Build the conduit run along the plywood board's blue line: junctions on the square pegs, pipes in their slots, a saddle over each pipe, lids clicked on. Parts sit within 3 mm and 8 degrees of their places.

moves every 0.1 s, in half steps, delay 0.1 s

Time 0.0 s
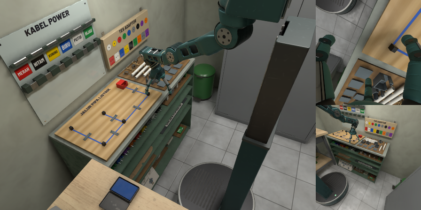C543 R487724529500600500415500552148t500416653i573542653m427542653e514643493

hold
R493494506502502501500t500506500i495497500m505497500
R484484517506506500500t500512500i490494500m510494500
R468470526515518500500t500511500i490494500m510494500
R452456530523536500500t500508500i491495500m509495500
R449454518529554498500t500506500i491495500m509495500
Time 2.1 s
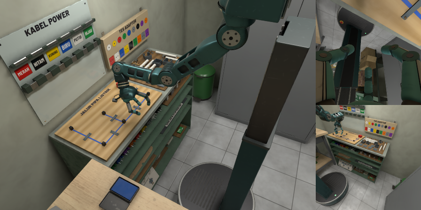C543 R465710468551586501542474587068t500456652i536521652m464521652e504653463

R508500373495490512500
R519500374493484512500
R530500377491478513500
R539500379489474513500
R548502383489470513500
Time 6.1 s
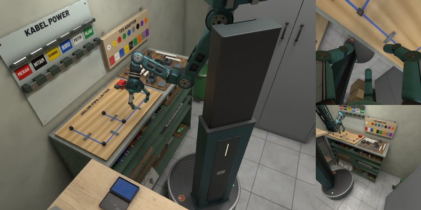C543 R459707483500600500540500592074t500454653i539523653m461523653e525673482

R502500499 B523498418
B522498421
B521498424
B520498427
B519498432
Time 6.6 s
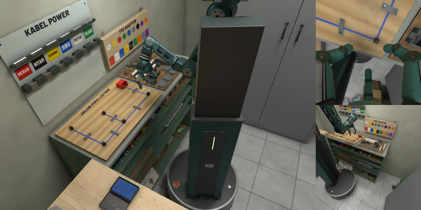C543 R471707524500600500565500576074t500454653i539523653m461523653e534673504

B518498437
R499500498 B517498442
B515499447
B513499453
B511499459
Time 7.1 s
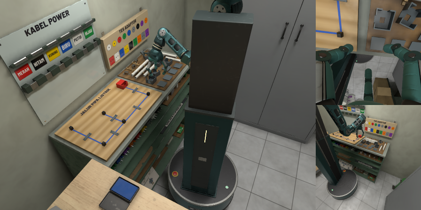C543 R487707551500600500580500560074t500454653i539523653m461523653e544673518

B509499465
B507499472
B505499479
B504499486
R497500497
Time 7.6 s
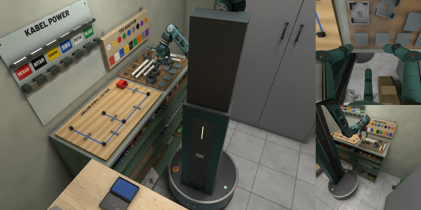C543 R497707562500600500586500551074t500454653i539523653m461523653e551673524

hold
hold
hold
hold
hold
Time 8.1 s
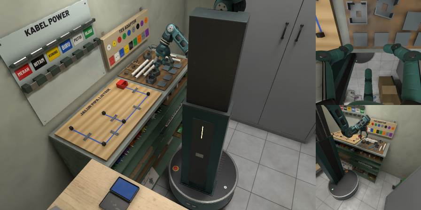C543 R497707563500600500586500550074t500454653i539523653m461523653e552673524

R490492503 B500500500
R474484505
R451486510
R431494513
R419510516
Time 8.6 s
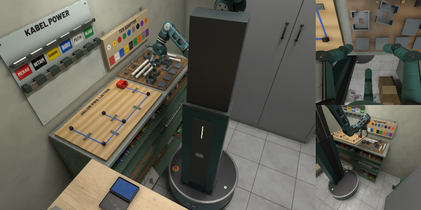C543 R489705564500600500586500550074t500454653i539523653m461523653e548671527

R419528516
R439550513
R463562508
R484556502
R496542499
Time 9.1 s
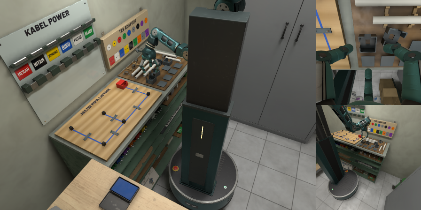C543 R473716567501600499586500550074t500454653i539523653m461523653e537665532

R500522500
hold
hold
hold
R500516500500498500500
R500532500
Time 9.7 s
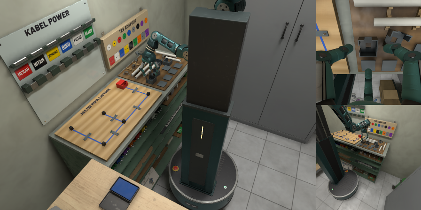C543 R473720567500600500586500550074t500454653i539523653m461523653e537665532

R499544498
R500548500
R500544500502500499500
R500530500
R502516499
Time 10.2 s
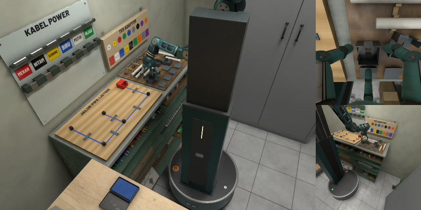C543 R473730567500600500586500551074t500454653i539523653m461523653e537665532

hold
hold
R500498500
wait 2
Rt500506500i495497500m505497500
Rt500512500i491495500m510495500
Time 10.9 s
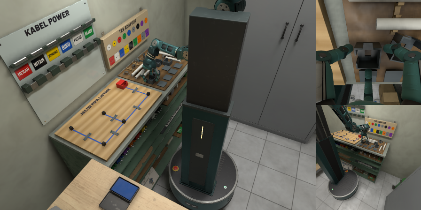C543 R473732567500600501586499551074t500454653i539523653m461523653e537665532

R500500500t500504499i495497499m505497499
Rt500509498i488493497m512493497
Rt500514496i480489494m517490494
Rt500516495i480488493m517490494
hold
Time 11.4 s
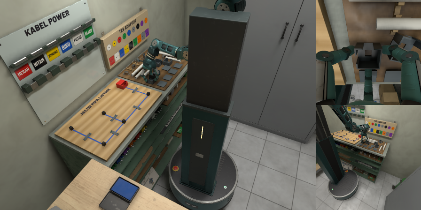C543 R473732567500600501586499551059t500461652i534520652m469518652e537665532

Rm515491494
hold
hold
R500484500
R499466496
R498450478
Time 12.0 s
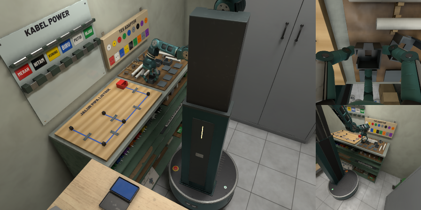C543 R473731567500600501586499551058t500461652i534519652m470517651e537665532

R498444455
R494454427500498500500
R491470409
R491486399
R491496399500500500500
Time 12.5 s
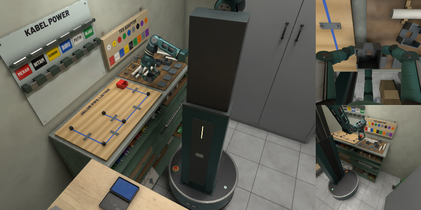C543 R472719553500600501586499552058t500461652i534519652m470517651e540670523

R492506405
R491510417
R494514440
R496516462i481488493
R500514484i481487493
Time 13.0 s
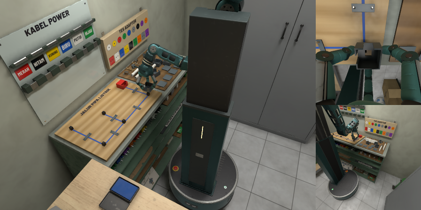C543 R470721530500600501586499552058t500461652i534519652m470517651e544674512

R501506496i481487493
Ri481487493
Ri481487493
Ri481487493
R498504501i481487493m514491495
R498508501502500501500i481487493
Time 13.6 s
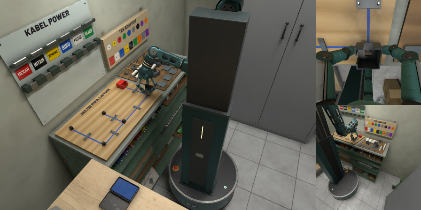C543 R470722528500600501586499552058t500461652i534519652m470517651e545674511

R500512500i481487493
R500512500i482487493
R500512500i482487493
R500510500i482487493
R500512500i482487493
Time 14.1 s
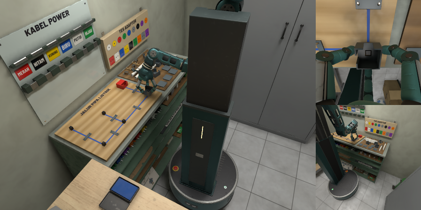C543 R469725528499600502586499552058t500461652i534519652m470517651e546674511

R500512500i482487493
R500512500i482487493
R500510500i482486493
R500510500i482486493
R500512500i482486493
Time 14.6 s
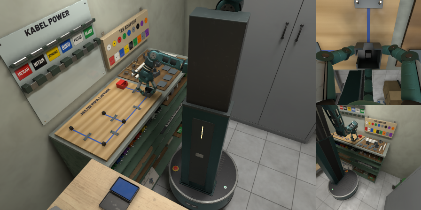C543 R469728528500600502586499552058t500461652i534519652m470517651e546674511

R500510500i482486493
Ri482486493
Rt500514496i482486493m514491495
Ri482486493m514491495
Ri482486493m514491495
R500502500t500509498i489491496m509495497
Rt500501500i498498500m502499500
Rt500499500i501500500m499500500
Rt500499500i501501500m499501500
